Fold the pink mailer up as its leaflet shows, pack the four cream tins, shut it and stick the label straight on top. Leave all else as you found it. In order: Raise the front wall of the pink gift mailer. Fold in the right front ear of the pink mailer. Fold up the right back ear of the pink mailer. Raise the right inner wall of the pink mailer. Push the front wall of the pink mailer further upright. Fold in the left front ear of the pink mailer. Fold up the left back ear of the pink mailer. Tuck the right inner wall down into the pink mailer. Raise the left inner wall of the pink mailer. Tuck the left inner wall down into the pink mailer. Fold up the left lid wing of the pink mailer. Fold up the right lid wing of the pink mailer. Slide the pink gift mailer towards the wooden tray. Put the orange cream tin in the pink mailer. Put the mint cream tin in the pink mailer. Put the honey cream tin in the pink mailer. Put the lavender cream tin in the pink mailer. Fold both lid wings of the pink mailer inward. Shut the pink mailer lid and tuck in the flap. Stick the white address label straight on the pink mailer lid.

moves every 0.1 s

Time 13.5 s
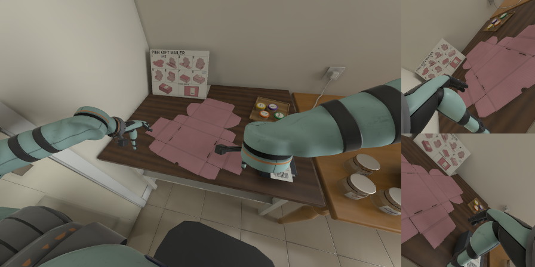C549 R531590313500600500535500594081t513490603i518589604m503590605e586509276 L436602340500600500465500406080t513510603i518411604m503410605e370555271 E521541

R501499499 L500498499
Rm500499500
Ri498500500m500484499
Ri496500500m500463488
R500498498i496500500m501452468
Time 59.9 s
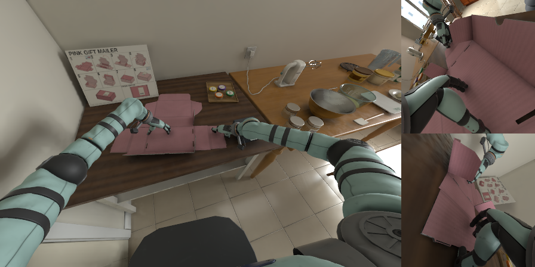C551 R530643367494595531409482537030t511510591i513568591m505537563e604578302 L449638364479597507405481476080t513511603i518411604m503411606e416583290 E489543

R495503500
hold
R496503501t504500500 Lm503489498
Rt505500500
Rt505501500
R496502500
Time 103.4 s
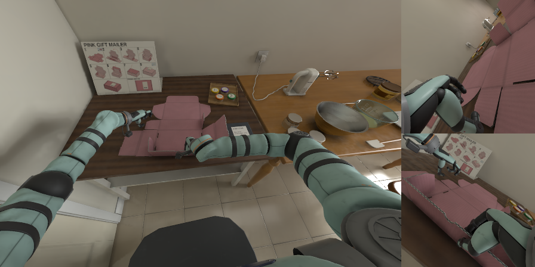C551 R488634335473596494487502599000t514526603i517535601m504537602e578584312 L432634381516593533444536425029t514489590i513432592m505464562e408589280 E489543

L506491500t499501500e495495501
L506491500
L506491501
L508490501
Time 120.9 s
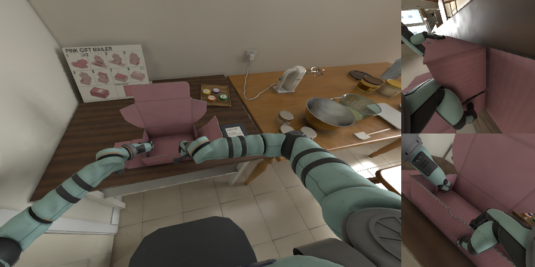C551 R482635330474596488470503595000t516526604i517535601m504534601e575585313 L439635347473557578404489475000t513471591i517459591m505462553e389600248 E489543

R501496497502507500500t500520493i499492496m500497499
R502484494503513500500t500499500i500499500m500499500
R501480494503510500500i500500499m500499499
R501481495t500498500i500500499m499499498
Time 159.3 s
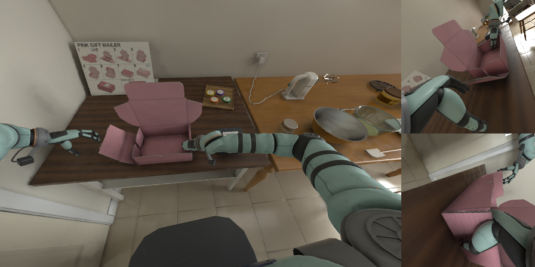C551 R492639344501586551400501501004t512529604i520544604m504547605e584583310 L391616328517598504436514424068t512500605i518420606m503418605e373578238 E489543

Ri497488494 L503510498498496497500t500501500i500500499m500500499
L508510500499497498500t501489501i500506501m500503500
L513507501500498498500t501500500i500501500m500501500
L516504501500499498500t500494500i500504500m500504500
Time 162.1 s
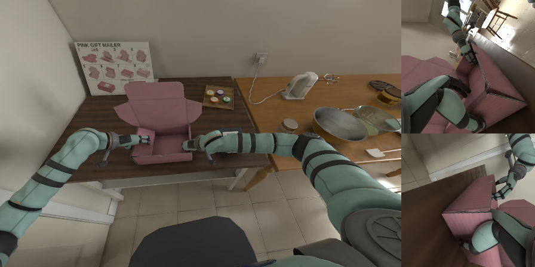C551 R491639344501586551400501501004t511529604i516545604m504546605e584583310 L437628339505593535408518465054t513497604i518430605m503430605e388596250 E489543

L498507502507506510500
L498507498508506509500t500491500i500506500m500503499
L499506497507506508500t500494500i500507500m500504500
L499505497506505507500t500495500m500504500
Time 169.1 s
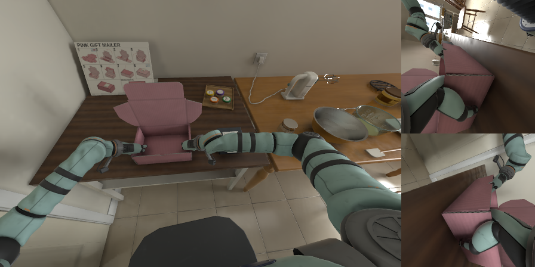C552 R491639344501587550400501501004t511529603i516545604m502547605e583583310 L432638339490585552402499482007t512472604i518453605m503451605e389599246 E489543

Lt501494499
Rt504519492i501489495m501494497 Lt500496500
R501499502503498501500t501507498i501497499m500498499 L498503500t500499500i500501500
R502499503505497501500t500499500i500501500m500501500 L497502499t500501500i500499500m500499500
R502498503505497501500t500499500i499501500m500501500 L497500499t500502499i500498500m500498500
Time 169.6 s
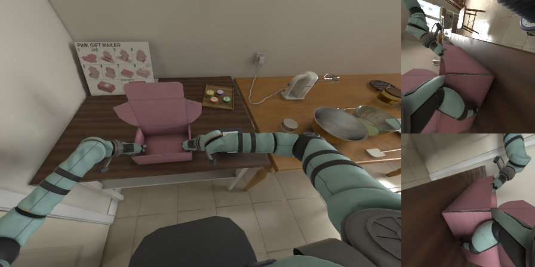C552 R491638344500585552400501499006t512529604i517547605m502548605e584583310 L432638339490585552402499482008t512473604i518453605m503451605e389599246 E489543

R503496502t499498500i499501500m500502500 L498497499i500498500m500497500
R503491499499500501500t499498500i499502500m500502500 L498491497500500499500t500503500i500497500m500497500
R502484495496502501500t500494500i499506499m500506499 L499484494497498498500t500506500i500492500m500493500
R501477493493504501500t501489500i500513499m500513499 L501477493494496498500t500512501i500485500m500487500
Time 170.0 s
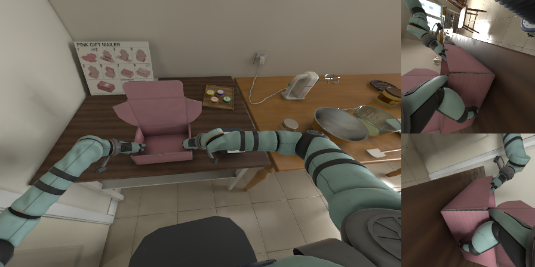C552 R492635343500586551400500499012t511526604i516550605m502552605e586581310 L432634337490586550402500481016t512476604i518448605m503447605e387597245 E489543

R501473493491505501500t501485500i501519499m501517499 L502473493491495497500t500517501i500480500m500482500
R501472496489507501500t501482500i501520500m501518500 L501472496489494497500t500520501i500480500m500481500
R500472499487509501500t501481501i501518501m501517501 L501473500489492497500t500520500i500482500m500482500e495484516
R500475501487509502500t501481501i501517501m501517501 L501475502488491496500t500520499i500483500m500482500
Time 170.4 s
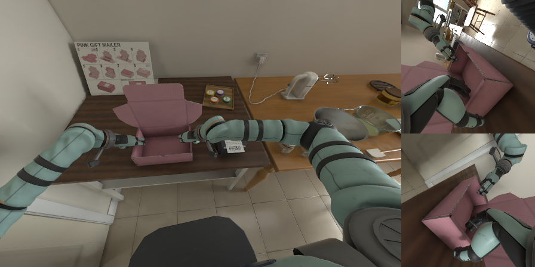C552 R492623342504593537401500510051t512508604i517572605m503571605e586572314 L432623335489593536404500471058t512496605i518425605m503426605e383589250 E489543

R499480500488508501500t500482499i501516500m500518500 L500478501488491495500t501515498m500484500
R493488500491504499500t500488498i501511499 L496482500489490495500i500491499
R484494500495499497500i500506498 L492486500490490495500
R471497501496497494500m500503500 L488489501490489495500t500501500
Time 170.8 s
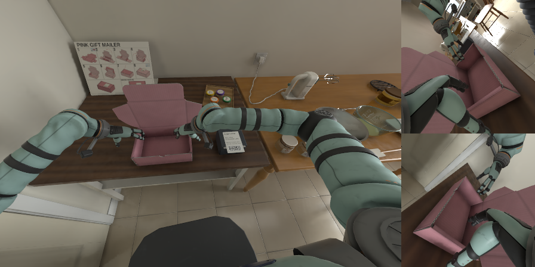C552 R489618342507597523401503516081t512490603i518587605m503589605e581567317 L430616335492598518410501457080t513510603i518412605m503411605e381583255 E489543

R462498503496496492500 L483491502490489494500
R462498505497497492500 L480491503491489493500
R468499506496498492500 L478492503492489493500
R476505509494499494500 L478493503493489493500
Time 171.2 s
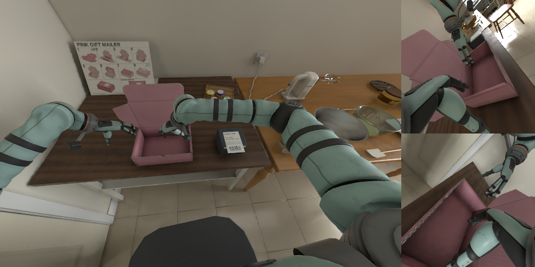C552 R474618344518597517402516511081t512489603i517586605m503590605e560564322 L422613336501600502419502442080t513511603i518412605m503410605e379578255 E489543

R481513513493501495500 L478493503493488493500
R486522514494502496500 L479493504493488493500
R490529513495501498500 L479494504493489493500
R495534510 L480496503493489492500
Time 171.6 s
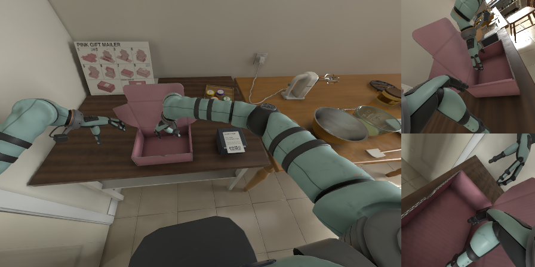C552 R467627350525597507403524510081t513489603i517586605m503590605e546567320 L413610338513599493430504428080t513510603i518412605m503410605e378575254 E489543

R500534506 L483496504493489492500
R503525502 L487496508492490492500
R504515500 L491495513492490492500
R505508499 L492496517491489492500
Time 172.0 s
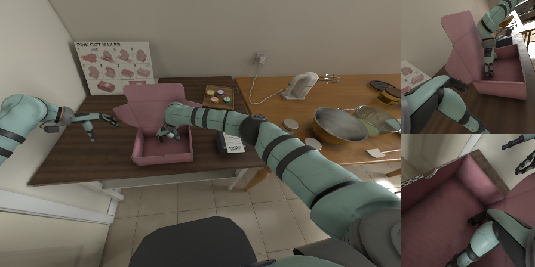C552 R466638352524597507403523510081t513489603i517586605m503589605e543574318 L406609342527595484443503418080t513510603i518412605m503410605e379573258 E489543

R506508499500501499500 L492497519491489492500
Rm501499501 L494497519491490491500
R504507500 L497497517492489491500
Ri501504499m501498502 L504497513493489491500
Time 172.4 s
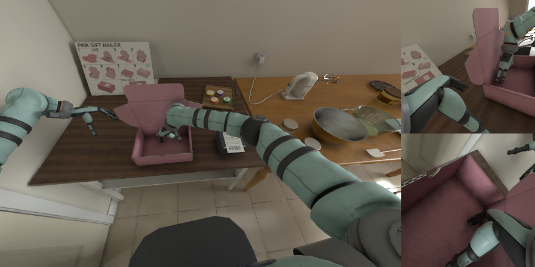C551 R466638352522597507403521511081t513489603i517586605m503591604e544574318 L404608350544587477458497409080t513510603i518412605m503410605e383572268 E489543

Ri501505498 L511497510493488491500
Rm501498503 L520498509494488491500
Ri500505498 L525498508496489491500
L517498504497493494500
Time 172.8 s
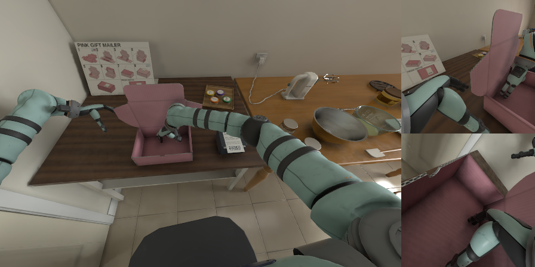C551 R466638352521597508403520511081t513489603i518588605m503591604e544575318 L412607354559578479473494404080t513510603i518412605m503410605e385574269 E489543

Ri500503499m501497503 L507499501
Ri500501500
Ri500499500
hold
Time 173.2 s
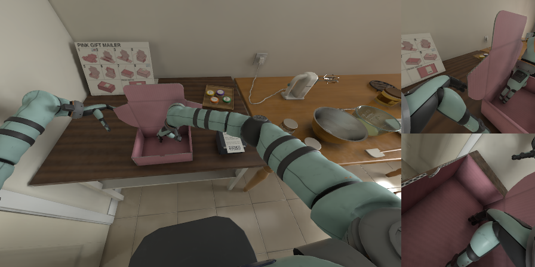C551 R466638352521597508403520511081t513489603i518590604m503590605e544575318 L413607354561576479475493403080t513510603i518412605m503410605e385574269 E489543

hold
hold
Rm501497502
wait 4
L501499499
hold
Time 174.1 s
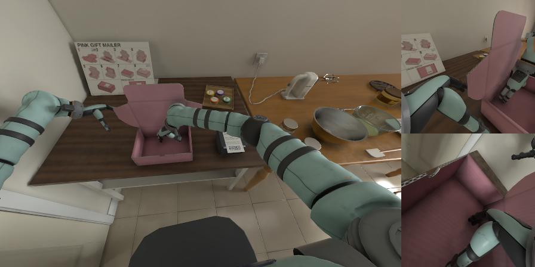C551 R466638352521597508403520511081t512489603i518589604m503590605e544575318 L413607354561576479475493403080t513510603i518412605m503410605e385574269 E489543

Rm501496501
hold
hold
hold
hold
hold
Rm502496503
hold
hold
Rm501495503
hold
hold
hold
hold
Rm501495502
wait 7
Rm501495501
hold
hold
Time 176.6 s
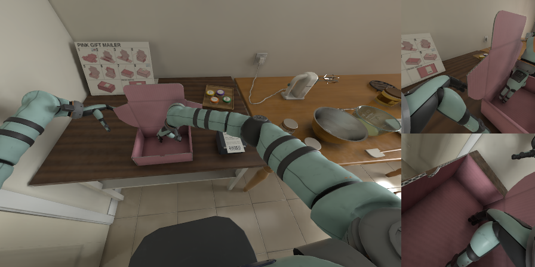C551 R466638352521597508403520511081t512489603i518589604m504590605e544575318 L414607354561576479475493403080t513510603i518412605m503410605e385574268 E489543

Rm501495502
hold
hold
Rm501495503
hold
hold
Rm501494503
hold
hold
hold
hold
hold
hold
hold
Rm501494502
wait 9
Rm501495501
hold
hold
hold
hold
Rm501494503
hold
hold
hold
Rm501494503
hold
hold
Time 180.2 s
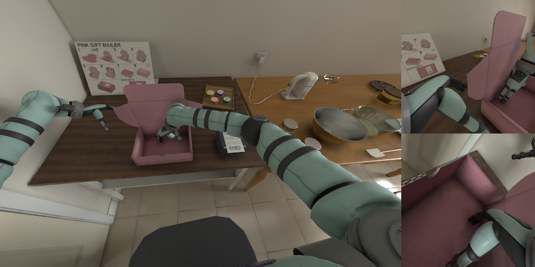C551 R466638352521597508403520511081t512489603i518589604m503590605e544574318 L414607354561576479475493403080t513510603i518412605m503410605e385574268 E489543

L502499489501499501500
L503499477
L504500471503502499500
L505502471505505498500
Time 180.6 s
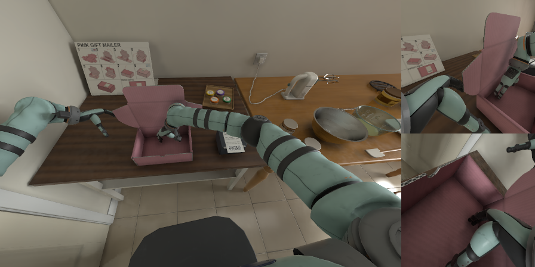C551 R466638352521597508403520511081t512489603i518589604m503590605e544574318 L414607346561577481475496403080t513510603i518412605m503410605e380576259 E489543

L510503475505506498500
Rm501494502 L515502479505506498500
L521502483505506498500
L524501488505506498500
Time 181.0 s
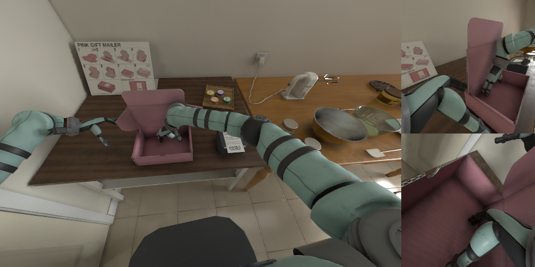C551 R466638352521597508403520511081t512489603i518589604m503589605e545574318 L420609336561577482467504406080t513510603i516411604m503410605e378579250 E489543

L523500495504506498500i503500500
L520499500504505498500
L516499502503504498500
L510500501502503499500
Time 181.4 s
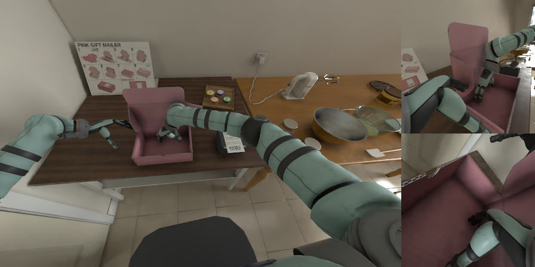C551 R466638352521597508403520511081t512489603i518589604m503590605e544575318 L428609336562576483461511409080t513510603i517413605m503410605e379583251 E489543

L494500496501501502500i502497499
L479500491501500504500i502496499
L469499489502501506500
L466498489502502507500i501497499
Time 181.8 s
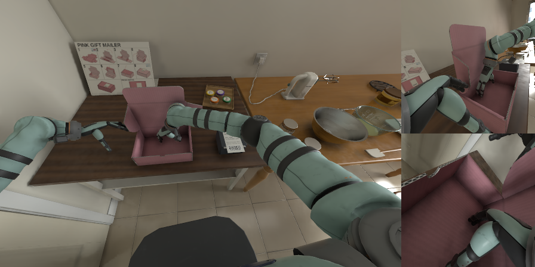C551 R466638352521597508403520511081t512489603i518589604m503590605e544575318 L420609332558580484459511409080t513510603i519411604m503410605e377581247 E489543

L479498493501502505500
L494499498i499500500
Li498501500
Rm502495502
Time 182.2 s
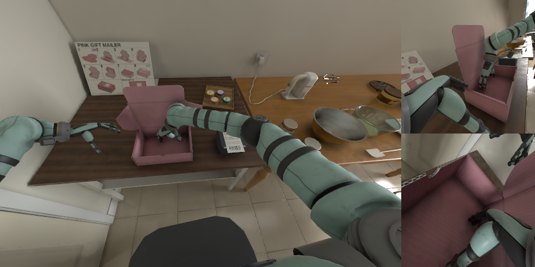C551 R466638352521597508403520511081t512489603i518589604m503590605e544575318 L415609331554583484457510410080t513510603i519410604m503410605e375579245 E489543

hold
hold
hold
hold
Rm501494502
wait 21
Rm501494503
hold
hold
hold
hold
Rm501494502
hold
hold
hold
hold
hold
hold
hold
hold
Rm501495501
hold
hold
hold
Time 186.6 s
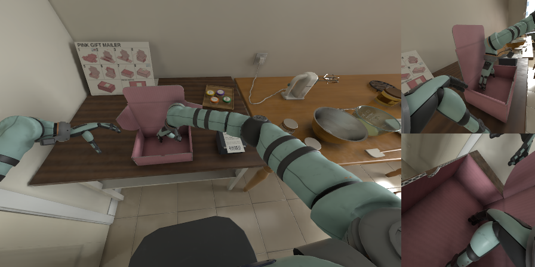C551 R466638352521597508403520511081t512489603i518589604m503590605e544575318 L415609331554583484457510410080t513510603i517411604m503410605e375579245 E489543

hold
hold
Rm501494503
hold
hold
hold
hold
hold
hold
hold
hold
hold
hold
hold
Rm501493503
hold
hold
hold
hold
hold
Rm501494502
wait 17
Rm501494501
hold
hold
hold
hold
Rm501494503
hold
hold
Rm501494503
hold
hold
hold
hold
hold
hold
hold
hold
hold
hold
hold
hold
hold
hold
Rm501493503
hold
hold
hold
Rm501494502
hold
hold
hold
hold
hold
hold
hold
hold
hold
hold
Rm501494501
hold
hold
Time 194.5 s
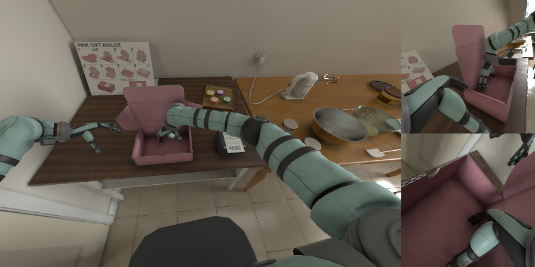C551 R466638352521597508403520511081t512489603i518589604m503590604e544575318 L415609331554583484457510410080t513510603i517411604m503410605e376579245 E489543

Rm501494502
hold
Rm501494503
R506501498 L502498498501502503500
R508489497499499496500 L503498493503505509500
R509478496 L505497490504507514500
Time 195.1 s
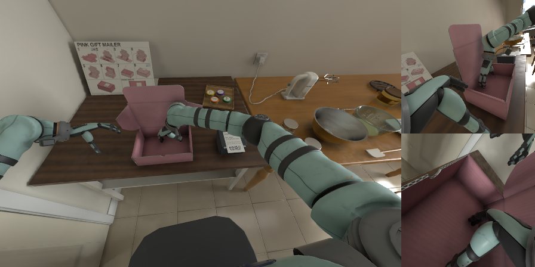C552 R468636351523597507403522510081t512489603i518589604m504586607e546573318 L415609329548586484454509412080t513510603i517411604m503410605e375578244 E489543

R509471493m500501499 L508497489505509515500
R510471490500501500500m499504498 L509497489505510514500
R511471487499504502500m499505498 L510498492505509513500
R513473484499508504500 L510499495505509512500
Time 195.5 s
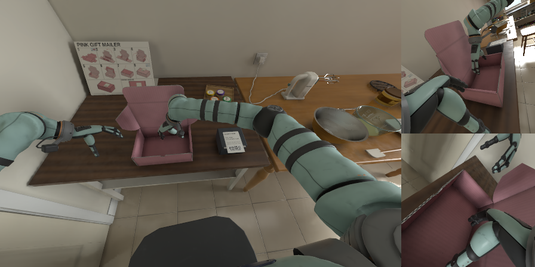C552 R472624347523597507403522513081t513489603i518589604m504588606e554567321 L417609325526595486441504420080t513510603i517411604m503410605e373574243 E489543

R516476481500512506500e529486504 L511500498504510512500
R517478481500514507500 L512500501504511511500
R518482484500514507500 L514500503505511510500
R521487490500513506500 L516500505506512510500
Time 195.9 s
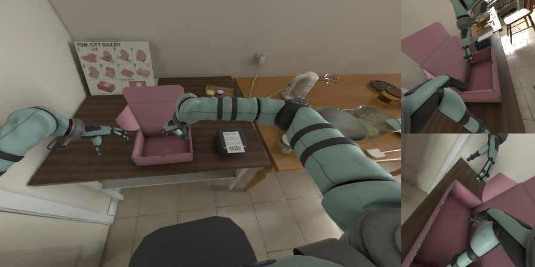C552 R478615340514599504406512532081t513489603i518589604m503589605e567562322 L422610326508599490428499430080t513510603i517411604m503410605e374573248 E489543

R526490496499511506500 L518501507506513510500
R532493501498510506500 L521502508506514509500
R539494505497509507500 L524502509506515509500
R543495507495508507500 L526503511506514508500
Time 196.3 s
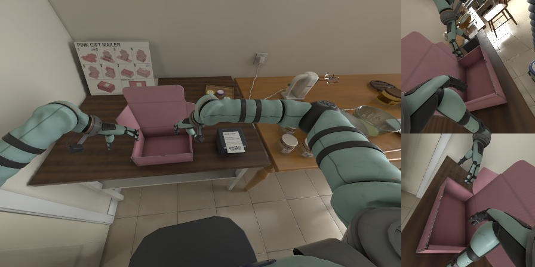C552 R491612340504600500411504546081t513489603i518589604m503589605e583561318 L430611330492600499415493447080t513510603i517411604m503410605e379575256 E489543

R546496509494507508500 L527504511506513508500
R546496510494507508500 L526505511506512507500
R543497511494508508500 L525505511505511506500
R536497511493508508500 L523507511504509505500
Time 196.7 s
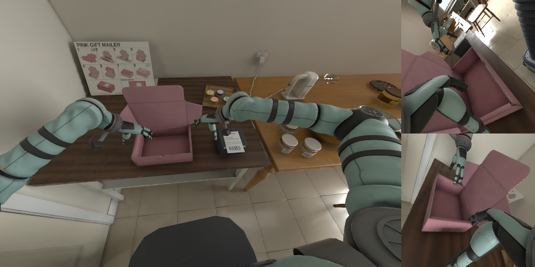C552 R510611344491599491417498556081t513489603i518589604m503589605e602559309 L440614336482598510408487463080t513510603i517411604m503410605e385578266 E489543

R527497511492508508500 L522508511502506505500
R518497512492508507500 L520510512499503505500
R510496515491509506500 L518514515496500503500
R505496518490510506500 L516520517494499502500
